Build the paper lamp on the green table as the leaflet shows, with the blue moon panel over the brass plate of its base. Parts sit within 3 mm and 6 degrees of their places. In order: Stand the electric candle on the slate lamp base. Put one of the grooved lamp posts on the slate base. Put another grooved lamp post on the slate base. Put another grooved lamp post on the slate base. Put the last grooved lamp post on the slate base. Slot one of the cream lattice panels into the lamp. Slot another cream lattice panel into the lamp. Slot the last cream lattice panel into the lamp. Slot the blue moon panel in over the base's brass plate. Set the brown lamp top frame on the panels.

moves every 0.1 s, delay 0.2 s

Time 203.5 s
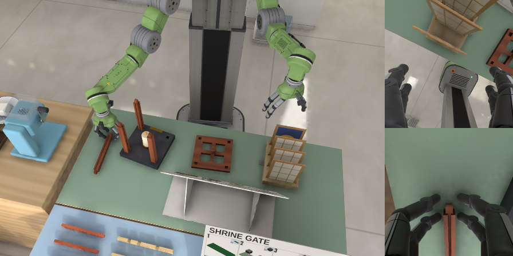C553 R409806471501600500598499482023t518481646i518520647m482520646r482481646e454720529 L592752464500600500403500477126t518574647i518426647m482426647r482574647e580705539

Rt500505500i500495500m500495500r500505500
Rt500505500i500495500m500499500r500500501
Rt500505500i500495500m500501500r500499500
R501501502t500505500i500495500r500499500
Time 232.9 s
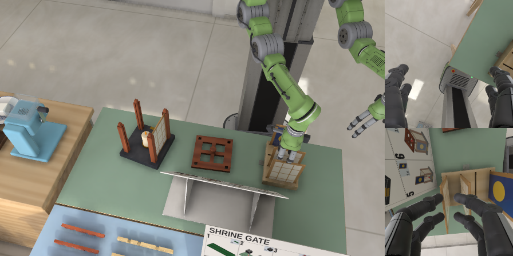C553 R586757413499600501527499596016t518484647i518516646m482516647r482484646e568697488 L669753441500600500403500477126t518574647i518426647m482426647r482574647e657704516

hold
hold
hold
hold
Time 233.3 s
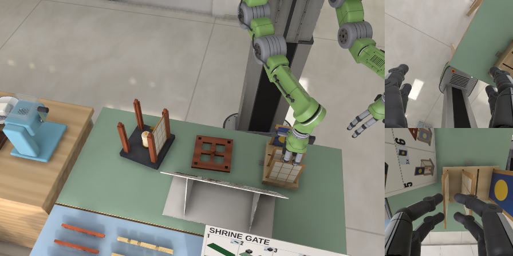C553 R589758412500600501521500598016t518484647i518516646m482516647r482484646e570697487 L669753441500600500403500477126t518574647i518426647m482426647r482574647e657704516

hold
R498500501
hold
R498499501
hold
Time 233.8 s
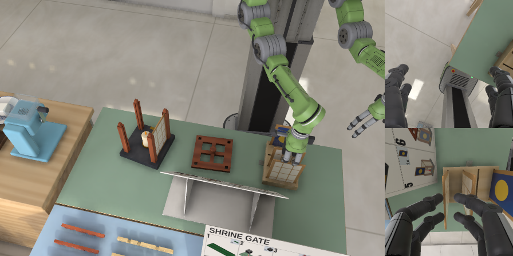C553 R589758412500600500522500598016t518484647i518516646m482516647r482484646e570697487 L669753441500600500403500477126t518574647i518426647m482426647r482574647e657704516

hold
hold
R499500500
R499502498
R498506497
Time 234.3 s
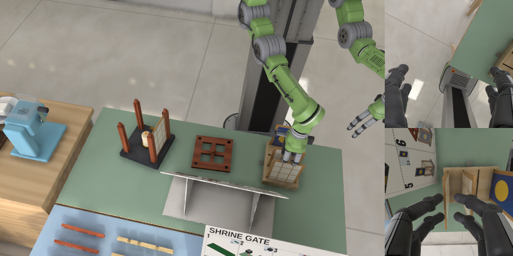C553 R588758412500600500522500598016t518484647i518516646m482516647r482484646e569697487 L669753441500600500403500477126t518574647i518426647m482426647r482574647e657704516

R498510497
R499513498
R499515500t500503500i500498500m500497500r500503500
R499512502t500505500i500496500m500495500r500505500
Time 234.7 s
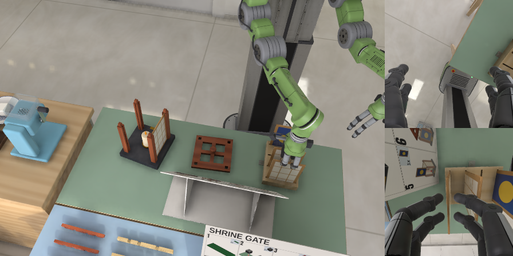C553 R588761410500600501522500598016t518484647i518516646m482516647r482484646e569697486 L669753441500600500403500477126t518574647i518426647m482426647r482574647e657704516

R499507502t500505500m500495500
R499503501t500505500i500496500m500495500r500505500
Rt500505500i500496500m500495500r500505500
Rt500505500i500496500m500495500r500505500
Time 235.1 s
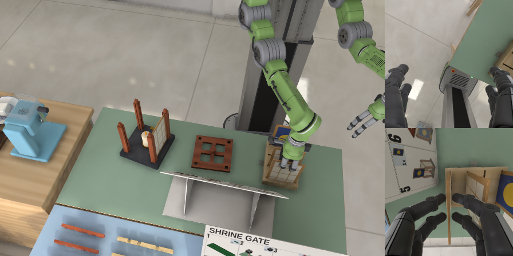C553 R588766410500600500522500598008t518489647i518513646m482511647r482488647e569699485 L669753441500600500403500477126t518574647i518426647m482426647r482574647e657704516

Rt500505500i500496501m500497500r500505500
R500500502t500499500i500496501m500500499r500501500
Rt500505497i500494497m500491496r500507496
Rt500510494i500486492m500483492r500514492
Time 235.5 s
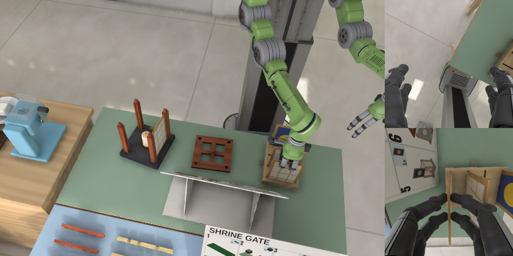C553 R588766410500600500522500598001t518492647i518510648m482510648r482492647e569699485 L669753441500600500403500477126t518574647i518426647m482426647r482574647e657704516

Rt500515492i500481489m500478489r500520489
R499498501t500514493
R499494501t500513494m500480490
R499489501
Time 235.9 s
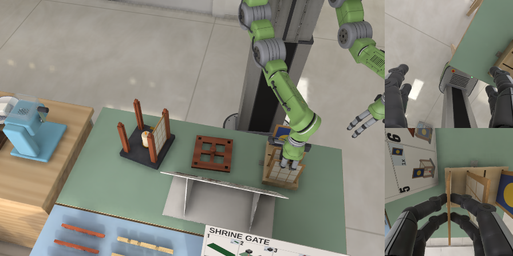C553 R588766411500600500522500598000t518493646i518508646m482508646r482493646e569699485 L669753441500600500403500477126t518574647i518426647m482426647r482574647e657704516

R500482501
R499477501
R499479501
R499486501
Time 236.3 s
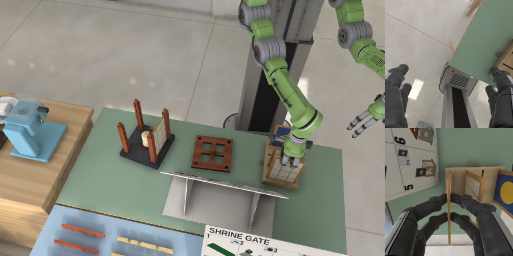C553 R588759410500600500522500598000t518494646i518508646m482508646r482493646e569697486 L669753441500600500403500477126t518574647i518426647m482426647r482574647e657704516

R500493501
hold
hold
hold
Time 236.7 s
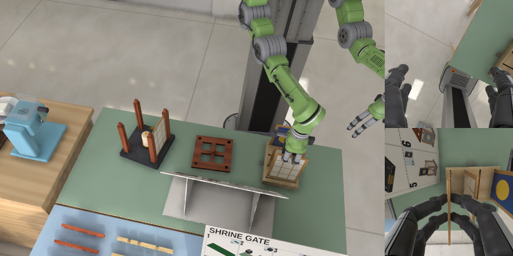C553 R588756410500600500522500598000t518494646i518508646m482508646r482493646e569695485 L669753441500600500403500477126t518574647i518426647m482426647r482574647e657704516

R495498503
R489495504
R480491505
R470488507
R460484510500501499500
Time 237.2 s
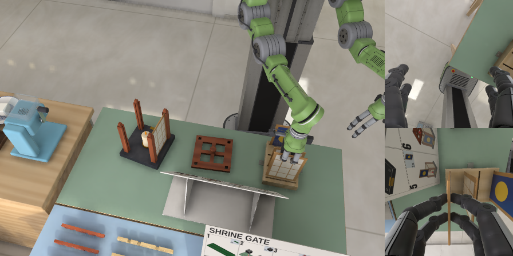C553 R586755411500600500522500598000t518494646i518508646m482508646r482493646e568695486 L669753441500600500403500477126t518574647i518426647m482426647r482574647e657704516

R452481512500502500500
R447479513500502500500
R446479513500502500500
R445478513501502501500
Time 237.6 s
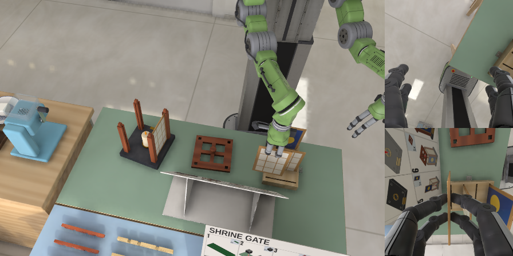C553 R569749414500600499523501597000t518494646i518508646m482507646r482493646e561695491 L669753441500600500403500477126t518574647i518426647m482426647r482574647e657704516

R445478513501502501500
R444478513501502500500
R444478513500503500500
R445478513
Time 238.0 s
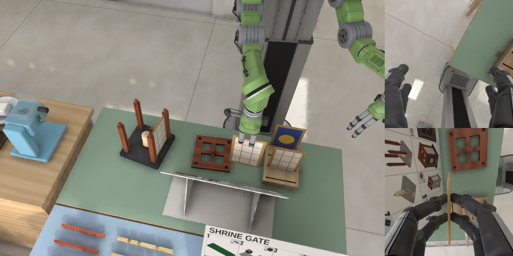C553 R546739419501600499526501597000t518494646i518508646m482507646r482493646e552692496 L669753441500600500403500477126t518574647i518426647m482426647r482574647e657704516

R445478514501502501500
R445477514501502501500
R446477513500502501500e478478499 Le500501499
R446478513500502501500e477483496
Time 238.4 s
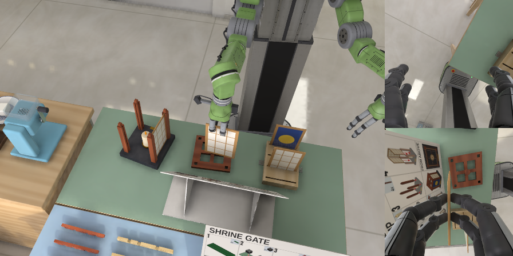C553 R518729425501600499530501595000t518494646i518508646m482507646r482493646e541684497 L669753441500600500403500477126t518574647i518426647m482426647r482574647e657704516

R445478513500502501500e474484495 Le500502499
R446478513500502500500
R446477513500502500500
R446478514500502501500e470485494
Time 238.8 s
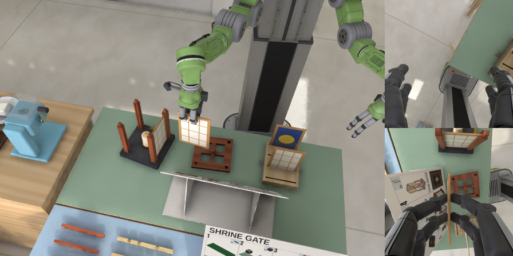C553 R497721430500600499532501595000t518494646i518508646m482507646r482493646e533678496 L669753441500600500403500477126t518574647i518426647m482426647r482574647e657705516

R446477514499502501500i500481490r500519491e469487493
R447477513499502501500e467485494
R447478513499502501500
R451483513
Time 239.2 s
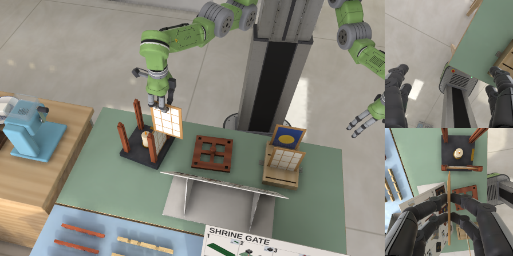C553 R473711435501600499535500594000t518494646i518508646m482507646r482493646e519670494 L669753441500600499403500477126t518574647i518426647m482426647r482574647e657705516

R457489511500501501500
R466499509
R476508506
R487515504
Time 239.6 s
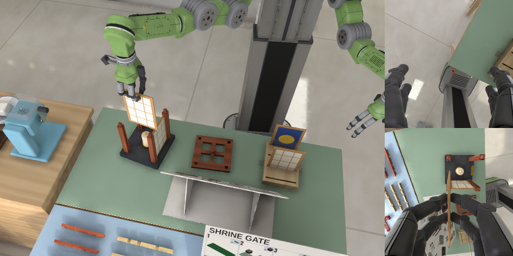C553 R449704441501600499537500593000t518494646i518508646m482508646r482493646e503660492 L669752441500600499403500477126t518574647i518426647m482426647r482574647e657705516

R496517502
R500515501
R501509501
R502504501499500501500
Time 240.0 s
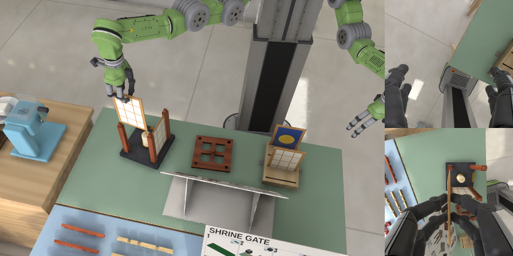C553 R443711442501600499537500593000t518494646i518508646m482508646r482493646e500664492 L669753441500600500403500477126t518574647i518426647m482426647r482574647e657705516

hold
hold
hold
hold
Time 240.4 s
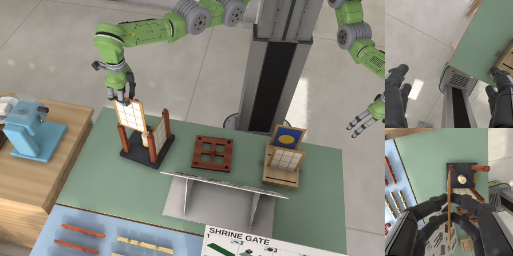C553 R443713442500600498537501593000t518494646i518508646m482508646r482493646e501666492 L669752441500600500403500477126t518574647i518426647m482426647r482574647e657705516

hold
R503498501
R504498501
R503498501
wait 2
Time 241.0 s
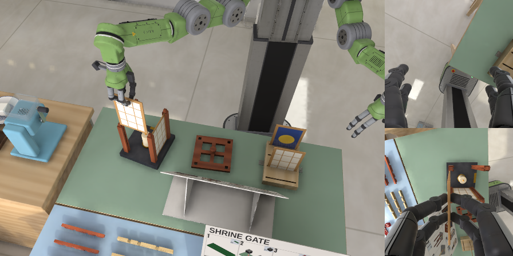C553 R444713442500600498537502593000t518494646i518508646m482508646r482493646e501666492 L669752441500600500403500477126t518574647i518426647m482426647r482574647e657705516

R502499502
R502500503t500512495i500480489m500481491r500519490
R502502504
R502503504
R502505503
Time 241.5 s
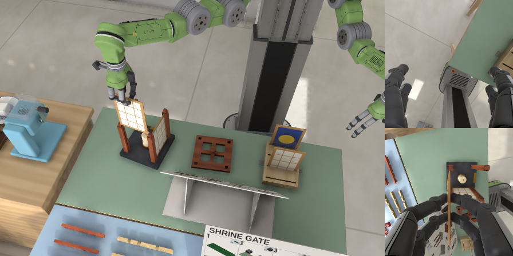C553 R444713442500600498537502593000t518494646i518508646m482508646r482493646e502667493 L669752441500600500403500477126t518574647i518426647m482426647r482574647e657705516

R502507502
R501509502
R501509501
R502507501
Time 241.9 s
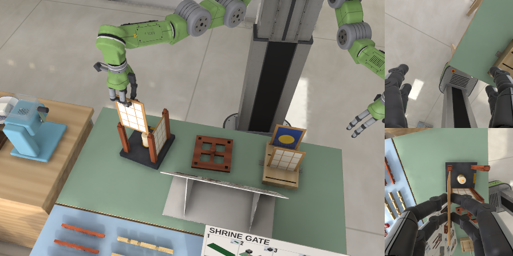C553 R444716443500600498537502593000t518494646i518508646m482508646r482493646e502669493 L669752441500600500403500477126t518574647i518426647m482426647r482574647e657705516

R502504501
R501501502
R501500502
hold
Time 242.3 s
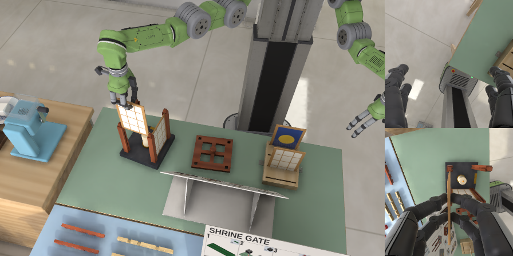C553 R444719443500600498537502593000t518494646i518508646m482508646r482493646e502671493 L669752441500600500403500477126t518574647i518426647m482426647r482574647e657705516

R502499501
hold
R502503501
R502510501
R502520501
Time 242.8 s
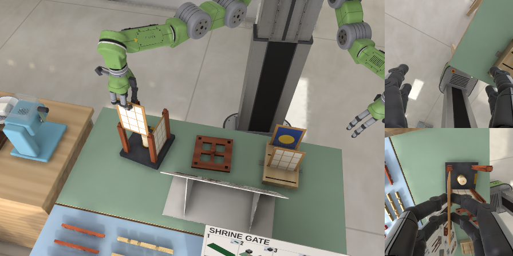C553 R444720443500600498537502593000t518494646i518508646m482508646r482493646e502671493 L669752441500600500403500477126t518574647i518426647m482426647r482574647e657705516

R501529501
R501536501500501500500
R502540502
R502541502
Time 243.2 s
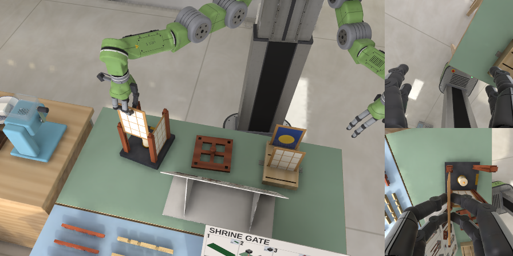C553 R444728443500600498537501593000t518494646i518508646m482508646r482493646e502677493 L669752441500600500403500477126t518574647i518426647m482426647r482574647e657705516

R501541501
R501540501
R502537501
R502530501
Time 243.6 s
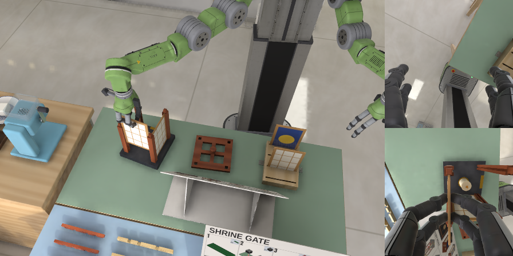C553 R444747443501600499538501593000t518494646i518508646m482508647r482493646e503686494 L669752441500600500403500477126t518574647i518426647m482426647r482574647e657705516

R501523501
R501513501
R501505501
hold
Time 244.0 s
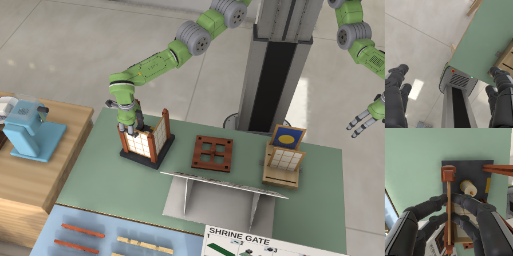C553 R444761443501600499538501593000t518494646i518508646m482508647r482493646e503690494 L669752441500600500403500477126t518574647i518426647m482426647r482574647e657705516

R502501502
hold
hold
Rt500509496i500484492m500486494r500514494
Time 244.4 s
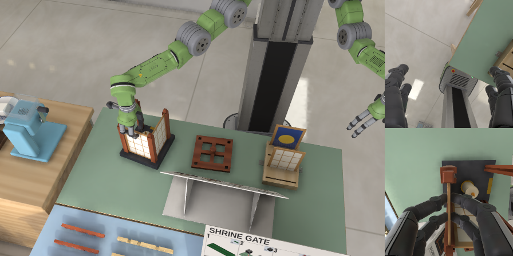C553 R444762443500600498538502593000t518494646i518508646m482508647r482493646e503691494 L669753441500600499403500477126t518574647i518426647m482426647r482574647e657705516

Rt500503499i500494498m500495498r500505498
Rt500499500i500501500m500501500r500499500
Rt500499500i500501500m500501500r500499500
Rt500498500i500502500m500502500r500498500
Rt500498500i500502500m500502500r500498500
Rt500494500i500506500m500506500r500494500
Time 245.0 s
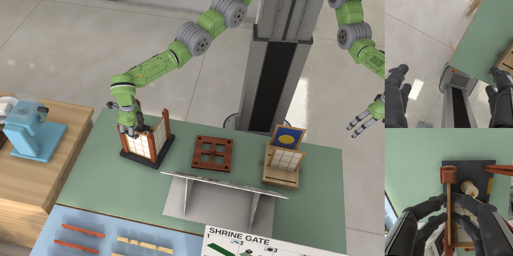C553 R445762443500600498538501593002t518492647i518510646m482509647r482491647e503691494 L669753441500600500403500477126t518574647i518426647m482426647r482574647e657705516

R501498501t500493500i500506500r500494500
Ri500504500
hold
hold
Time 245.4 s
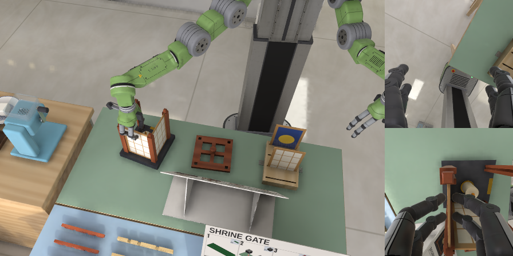C553 R444763443500600498538501593012t518487647i518514646m482514647r482487647e503691494 L669752441500600500403500477126t518574647i518426647m482426647r482574647e657705516

hold
R501494501
R502488501
R503480501
